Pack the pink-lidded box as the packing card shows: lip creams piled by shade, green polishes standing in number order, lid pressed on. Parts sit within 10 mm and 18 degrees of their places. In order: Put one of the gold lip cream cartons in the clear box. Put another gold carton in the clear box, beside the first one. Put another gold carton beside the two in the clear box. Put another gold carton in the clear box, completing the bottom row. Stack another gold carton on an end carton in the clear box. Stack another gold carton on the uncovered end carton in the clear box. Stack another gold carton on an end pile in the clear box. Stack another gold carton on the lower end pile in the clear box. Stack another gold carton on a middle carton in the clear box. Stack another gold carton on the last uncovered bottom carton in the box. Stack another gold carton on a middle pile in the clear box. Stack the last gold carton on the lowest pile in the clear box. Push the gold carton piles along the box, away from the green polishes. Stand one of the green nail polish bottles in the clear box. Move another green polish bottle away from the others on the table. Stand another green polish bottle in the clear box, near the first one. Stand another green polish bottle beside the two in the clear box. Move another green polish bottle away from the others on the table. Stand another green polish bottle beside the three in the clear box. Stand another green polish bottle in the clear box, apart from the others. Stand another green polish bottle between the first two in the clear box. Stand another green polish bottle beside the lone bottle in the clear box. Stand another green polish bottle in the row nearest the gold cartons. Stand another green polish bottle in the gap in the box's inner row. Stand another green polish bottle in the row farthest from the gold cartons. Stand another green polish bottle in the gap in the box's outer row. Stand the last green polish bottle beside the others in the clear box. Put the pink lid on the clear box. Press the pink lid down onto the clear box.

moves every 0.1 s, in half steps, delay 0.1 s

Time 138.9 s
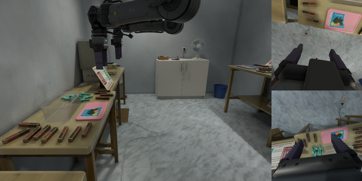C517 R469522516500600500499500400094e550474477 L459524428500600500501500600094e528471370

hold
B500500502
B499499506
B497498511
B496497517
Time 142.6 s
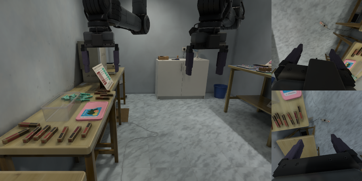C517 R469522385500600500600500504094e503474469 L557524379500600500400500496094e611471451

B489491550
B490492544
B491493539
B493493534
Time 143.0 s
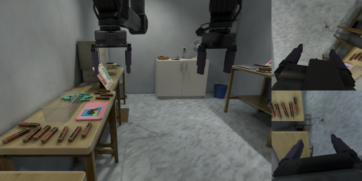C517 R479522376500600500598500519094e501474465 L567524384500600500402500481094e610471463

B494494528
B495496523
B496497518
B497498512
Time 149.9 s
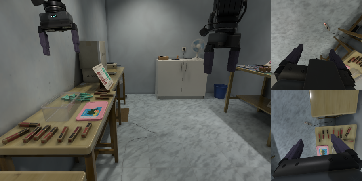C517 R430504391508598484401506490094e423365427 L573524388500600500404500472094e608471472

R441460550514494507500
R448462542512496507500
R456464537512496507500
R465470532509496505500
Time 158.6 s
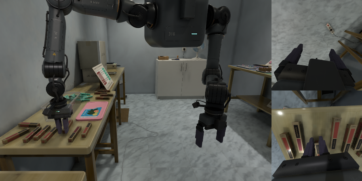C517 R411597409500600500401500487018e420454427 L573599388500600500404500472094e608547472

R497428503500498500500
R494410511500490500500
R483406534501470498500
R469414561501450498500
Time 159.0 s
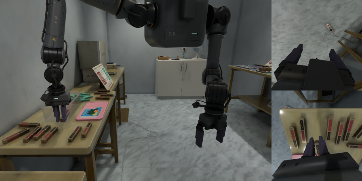C517 R410580411499600500402499480018e424439426 L573599388500600500404500472094e608546472

R456442584500430500500
R448472600500414500500
R445492607501408498500
R445500607500408500500
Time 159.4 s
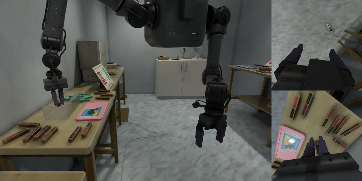C517 R400569430500600500428500431018e429428424 L573599388500600500404500472094e608547472

R446502604500412500500
R450502599502416501500
R460502579501432503500
R470502557499450502500
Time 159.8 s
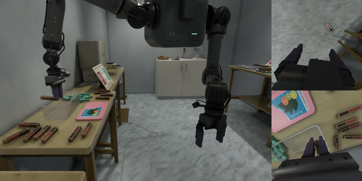C517 R389569452500600500485500401018e425437425 L573599388500600500404500472094e608547472

R481500533500470500500
R492500516500486500500
R498500506500494500500
hold
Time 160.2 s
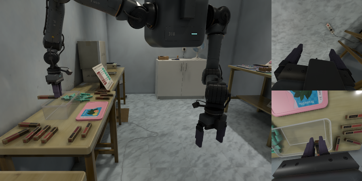C517 R385569458500600500505500400018e423442426 L573599388500600500404500472094e608547472

hold
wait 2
R501480498
R503462493500506500500
R516458468500528500500
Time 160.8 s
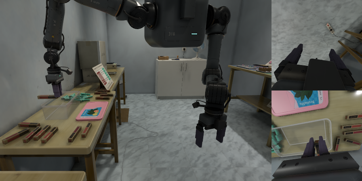C517 R386568459500600500506500400018e423441426 L574599388500600500404500472094e608547472

R532468437500554500500
R545486414500574500500
R552502402501584498500
R555508394501588498500
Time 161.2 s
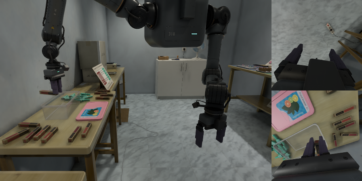C517 R392561446499600500469500405018e430430422 L573599388500600500404500472094e608547472

R555510394500590500500
R554510396500590500500
R552514400500588500500
R543540414500574500500
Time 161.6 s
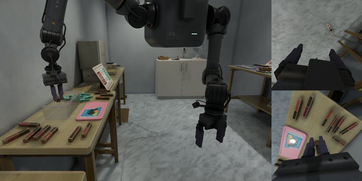C517 R404563423500600500416500446018e433423422 L573599388500600500404500472094e608547472

R533568434499556502500
R520586465499532502500
R506590489
R500576500
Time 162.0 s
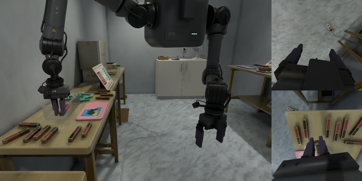C517 R411576409500600500401500486018e428433423 L574599388500600500404500472094e608547472

R499558502
R499544502500500500500
R500536500
R498532499
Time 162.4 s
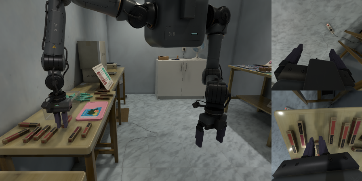C517 R411590409500600500401500487018e422447424 L573599388500600500404500472094e608547472

R500528500
R500518500
R500510500
hold
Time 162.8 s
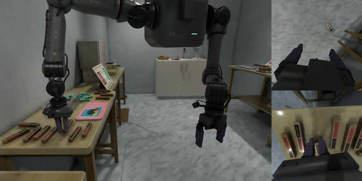C517 R411596409500600500401500487018e421453426 L574599388500600500404500472094e608547472

hold
R500500500500500500515
hold
hold
hold
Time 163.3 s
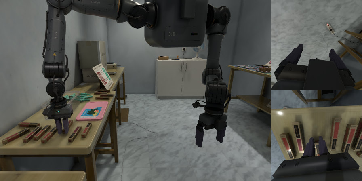C517 R411597409500600500401500487018e421454426 L573599388500600500404500472094e608547472

R500498500
R500486500
R500472500
R498456499
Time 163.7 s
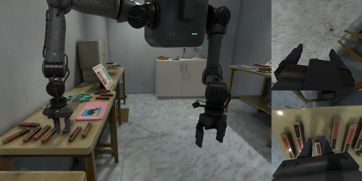C517 R411596409500600500401500487033e421452425 L574599388500600500404500472094e608547472

R500448500
R500460500
R500478500
R502494501
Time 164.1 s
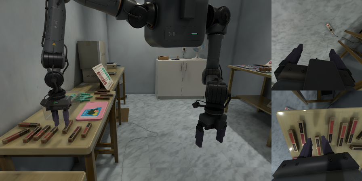C517 R411586409500600500401500487033e424443424 L573599388500600500404500472094e608546472

hold
R500504500
hold
hold
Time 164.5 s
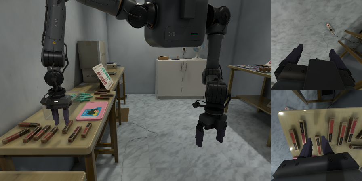C517 R411586409500600500401500487033e424442423 L573599388500600500404500472094e608547472

hold
R499500515500502500500
R496500528
R495500543500502500500
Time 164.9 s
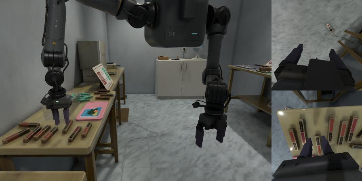C517 R411586411500600500401500488033e424442424 L574599388500600500404500472094e608547472

R494500551500504500500
R495500547
R497500537500502500500
R498500523500502500500
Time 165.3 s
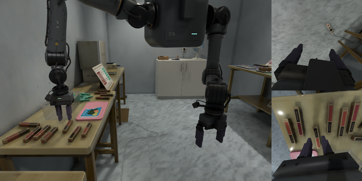C517 R410586421500600500401500490033e424441424 L573599388500600500404500472094e608547472

R498500510
hold
R499500502
hold
hold
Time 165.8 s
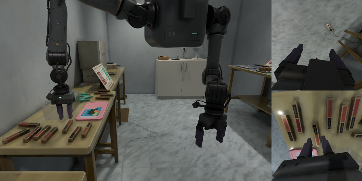C517 R410586423500600500400500490033e424441424 L573599388500600500404500472094e608547472

hold
R499516502
R500534504
R502544505
R501546503
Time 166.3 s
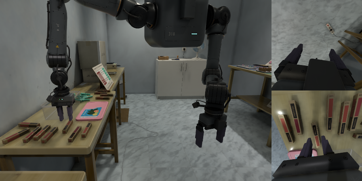C517 R410589424500600500400500490033e423445425 L573599388500600500404500472094e608547472

R499536502
R500522500
hold
R500502500
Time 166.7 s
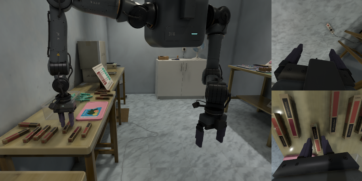C517 R410597424500600500400500490033e420452427 L574599388500600500404500472094e608547472

hold
hold
R500500500500500500493
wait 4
R500500500500500500493
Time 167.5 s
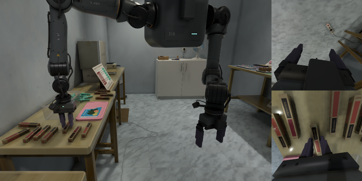C517 R410598424500600500400500490026e420453427 L573599388500600500404500472094e608547472

hold
R500500500500500500493
hold
hold
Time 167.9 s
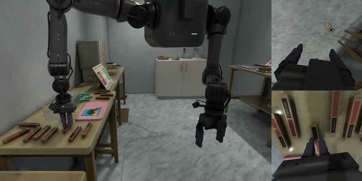C517 R410597424500600500400500490018e420453427 L573599388500600500404500472094e608547472

R500490500
R500474500
R500450500
R500426500
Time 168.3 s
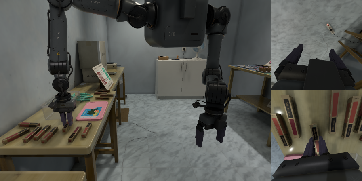C517 R410595424500600500400500490018e421450426 L574599388500600500404500472094e608547472

R498408499
R500396500
R491404512501486498500
R477424532501458498500
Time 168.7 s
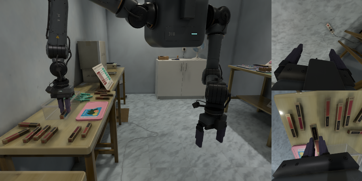C517 R410575424499600500400499490018e428432423 L573599388500600500404500472094e608547472

R463456554500434500500
R453490568500416500500
R448512577501406498500
R446516576500404500500
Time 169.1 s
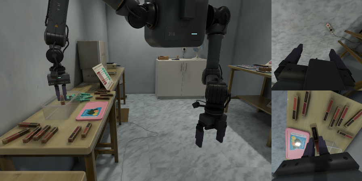C517 R402565435500600500415500447018e432426421 L573599388500600500404500472094e608547472

R449516575500406500500
R450514571500410500500
R458512561500422500500
R467510548499440502500
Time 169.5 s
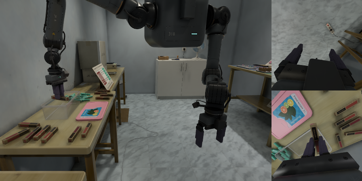C517 R391568451500600500471500404018e426438422 L573599388500600500404500472094e608547472

R478506530499460502500
R488504515500478500500
R495502507
R499500502500498500500
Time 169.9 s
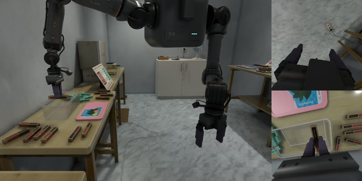C517 R386570458500600500503500400018e423444424 L573599388500600500404500472094e608547472

R500500500
hold
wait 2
R495500509
R489500517
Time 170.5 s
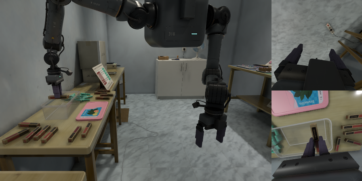C517 R385570459500600500505500400018e423444424 L574599388500600500404500472094e608547472

R487500523
R488500521
R493498514
R495500507
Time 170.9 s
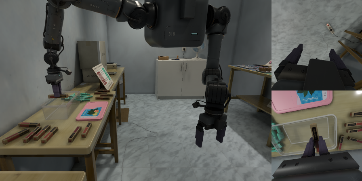C517 R383570463500600500505500400018e422447426 L573599388500600500404500472094e608547472

R497500503
hold
hold
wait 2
R500514500
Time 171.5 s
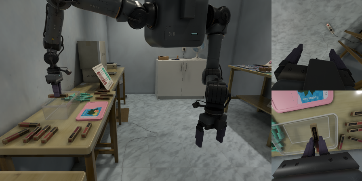C517 R382570464500600500505500400018e421448427 L573599388500600500404500472094e608547472

R500532500
R502556501
R502572501
R502578501
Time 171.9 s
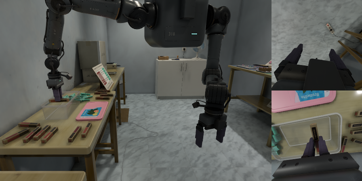C517 R382577464500600500505500400018e420452429 L573599388500600500404500472094e608547472

R500574500
R500560500
R500542500
R498524499
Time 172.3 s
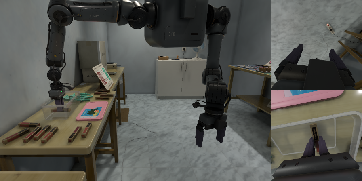C517 R382594464500600500505500400018e417463434 L574599388500600500404500472094e608547472

R498514499
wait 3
R500500500500500500515
R500500500500500500507
hold
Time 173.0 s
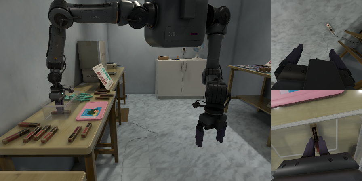C517 R382596464500600500505500400018e417466435 L573599388500600500404500472094e608547472

hold
hold
hold
R500490500
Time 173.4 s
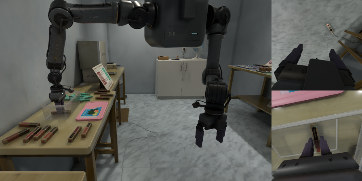C517 R382596464500600500505500400025e417466435 L573599388500600500404500472094e608547472

R500472500
R500446500
R500420500
R498402499500502500500
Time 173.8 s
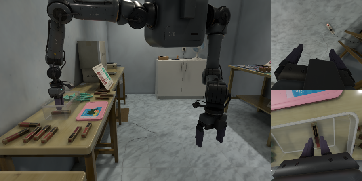C517 R382588464500600500505500400025e418461433 L574599388500600500404500472094e608547472

R498394495500506500500
R489412472500528500500
R475452435501564498500
R464486408499588497500
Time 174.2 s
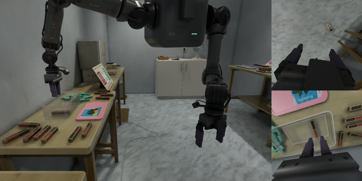C517 R380568460499600500489500401025e422446426 L573599388500600500404500472094e608546472

R461504398500598500500
R459512397500600500500
R459514397500602500500
R461524400500600500500
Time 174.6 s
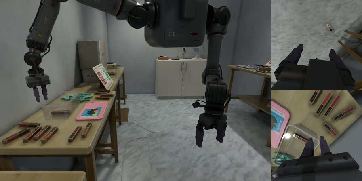C517 R372569437500600500424500435025e423442426 L574599388500600500404500472094e608547472

R462538402499596502500
R464550408499592502500
R466558415499586502500
R472554427499572502500
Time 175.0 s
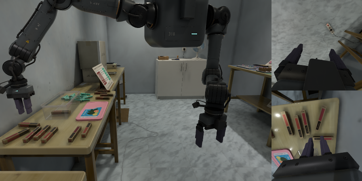C517 R363577416500600500400500502025e420450429 L573599388500600500404500472094e608547472

R478544445499554502500
R485530465500536500500
R492516482500520500500
R496506492499508502500
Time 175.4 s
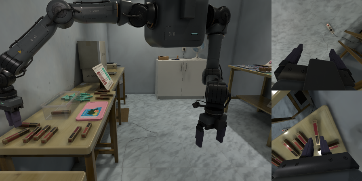C517 R359586405501600500408501538025e418467431 L574599388500600500404500472094e608547472

hold
hold
hold
R499516497502500501508
R497534497
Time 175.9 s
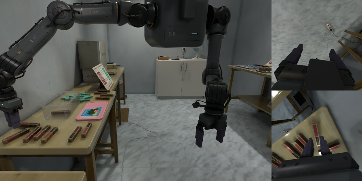C517 R359586405500600499408500540025e418468431 L573599388500600500404500472094e608547472

R499546497500502500500
R501546498
R500536500
R500522500
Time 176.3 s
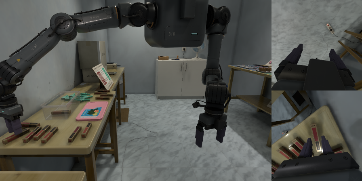C517 R358594404500600500409500541033e420481432 L573599388500600500404500472094e608547472

hold
hold
R498500499
hold
